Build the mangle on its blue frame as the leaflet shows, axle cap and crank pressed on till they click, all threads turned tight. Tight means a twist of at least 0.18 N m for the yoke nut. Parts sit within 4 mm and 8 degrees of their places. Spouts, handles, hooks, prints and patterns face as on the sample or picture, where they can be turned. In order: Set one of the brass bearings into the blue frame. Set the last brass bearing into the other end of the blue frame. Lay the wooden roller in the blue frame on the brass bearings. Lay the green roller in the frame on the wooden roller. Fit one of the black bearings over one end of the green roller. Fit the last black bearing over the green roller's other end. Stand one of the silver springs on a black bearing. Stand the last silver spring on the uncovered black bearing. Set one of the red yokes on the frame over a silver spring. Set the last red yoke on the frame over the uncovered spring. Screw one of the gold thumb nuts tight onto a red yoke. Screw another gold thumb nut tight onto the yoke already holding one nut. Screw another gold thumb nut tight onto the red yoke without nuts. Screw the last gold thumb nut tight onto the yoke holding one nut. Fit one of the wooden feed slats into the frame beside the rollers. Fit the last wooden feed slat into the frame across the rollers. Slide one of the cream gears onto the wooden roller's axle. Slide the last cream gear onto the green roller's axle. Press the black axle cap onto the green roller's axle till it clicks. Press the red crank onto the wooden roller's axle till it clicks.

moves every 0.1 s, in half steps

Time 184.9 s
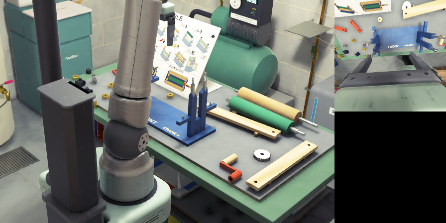C530 R495654635500600500571500429110e490583546

hold
B500505500
B500517500
B500533500
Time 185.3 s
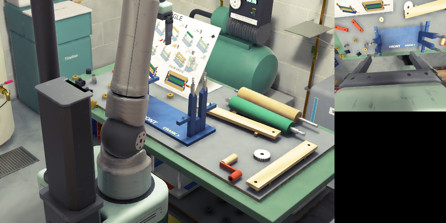C530 R492654638500600500571500429110e488583548

B500546500
B500552500
B500551500
B500544501
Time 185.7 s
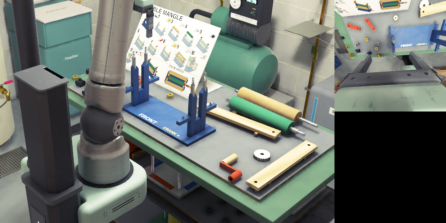C530 R476654655500600500571500429110e473583563

B500531501
B500515500
hold
hold
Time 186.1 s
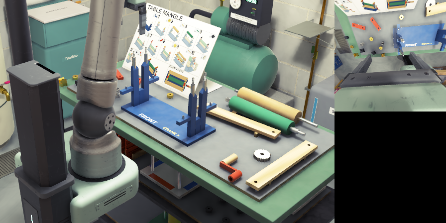C530 R471654659500600500571500429110e467583570

hold
hold
hold
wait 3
R483514508503510503460
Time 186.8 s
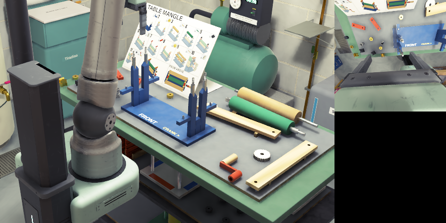C530 R471654659500600500570501429110e467583569

R464530519508524507460
R441550529513538513460
R425562537515550519469
R414572540516556523500
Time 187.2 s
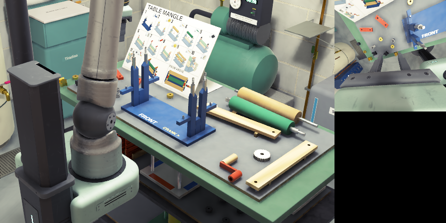C530 R457666666490599511543514411043e466583572

R413574542514558524500
R413574542513558528500
R413574542512556531500
R414574540511556532500
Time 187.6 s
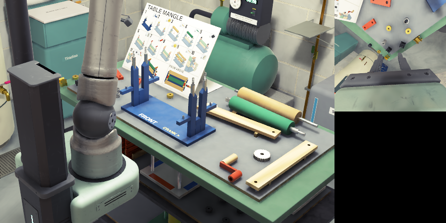C530 R438683675478594527497527404043e464586578

R412572540508554535500
R411572543506554536500
R413572542506552539500
R413572539503550542500
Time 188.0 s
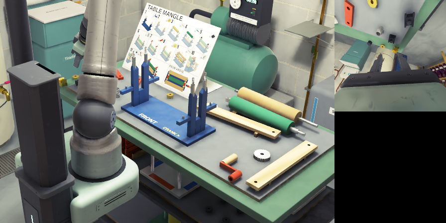C530 R418699684466584541452522415043e462592590

R419572539501548543500
R425562537501542540500
R437552530499534534500
R455536521500524526500
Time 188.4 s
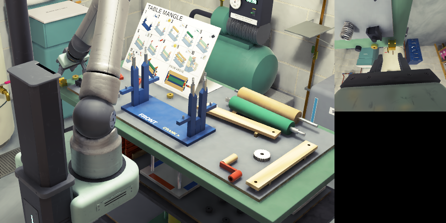C530 R403712690458574552426504433043e466604606

R470522514501516517500
R488510507
R497504503500502503500
hold
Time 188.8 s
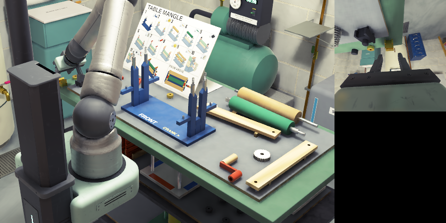C530 R400714692456572554422500437043e469610610

hold
hold
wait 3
R498512501500498500500
R497526503
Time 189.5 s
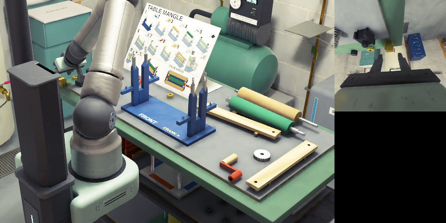C530 R400716692456572554423500437043e470611611

R497536505500498500500
R497538505500496500500
R499532506
R500522503
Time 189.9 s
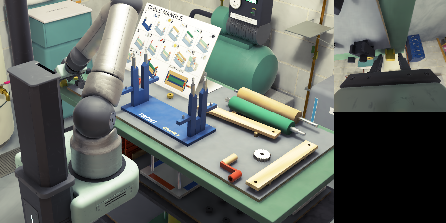C530 R399723693455572553424500435043e472617616

hold
R500502500
hold
hold
R500500500500500500460
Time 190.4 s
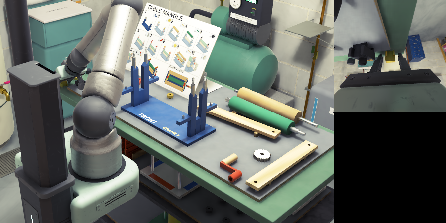C530 R399724693455572553424500435043e472619617

R500500500500500500460
R500500500500500500468
hold
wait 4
R503480497499496498500
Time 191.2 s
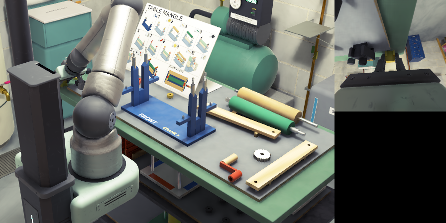C530 R399724693455572552424500435026e472619617

R508456494499492496500
R520428487497478493500
R537412478494464487500
R549402471493458485500e504436435
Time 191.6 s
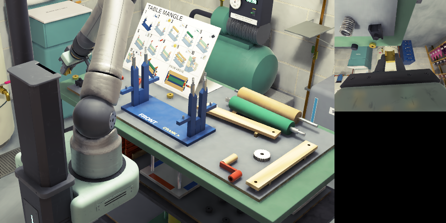C530 R405707689451577541439503421026e469606607

R551400467493454488500e521452443
R561406467494452489500e527464450
R564408464494452492500e529474456
R568412461492452493500e530482463
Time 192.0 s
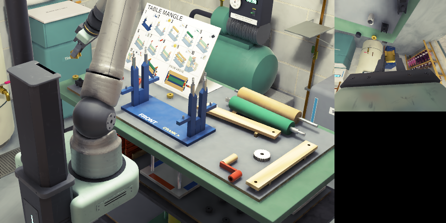C530 R418686681446582519470503405026e474597595

R573416460493452495500e532488469
R579422457496452498500
R583426454496450501500
R589434452494450502500
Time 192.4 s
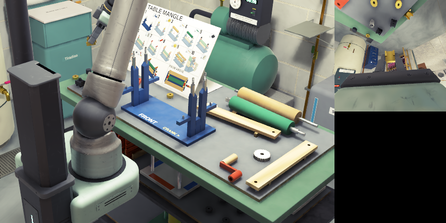C530 R436669672445583496507500400026e481595589

R592442452494452505500
R598450450495452507500
R600458448493452508500
R603468446493452511500
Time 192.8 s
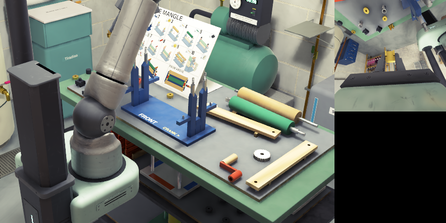C530 R457659661447580473542497409026e489597587

R606482446493452513500e552530504
R601504447494454515500
R589526454494458515500
R556546471496472511500
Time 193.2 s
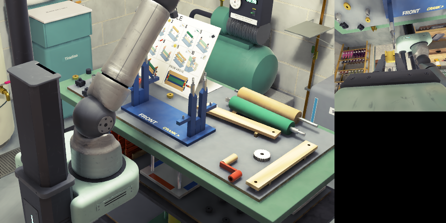C530 R478661650450573453568500427026e499603588

R527562489497488505500
R507568497498496501500
R502566499
R502550499
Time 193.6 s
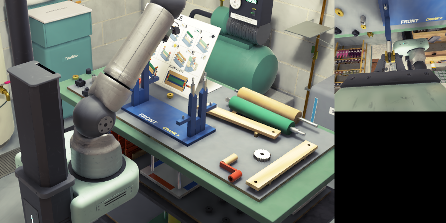C530 R479676649451572451571500429026e503608591

R501534502
R498518501
hold
R500500500
hold
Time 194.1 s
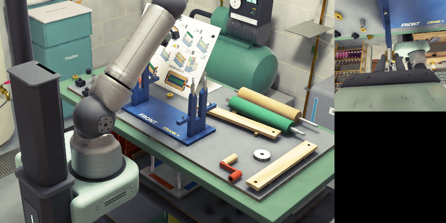C530 R479679649451572451571500429026e504609592

hold
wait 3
R500502500498498501500
R501504502498498504500
R504508502498500504500
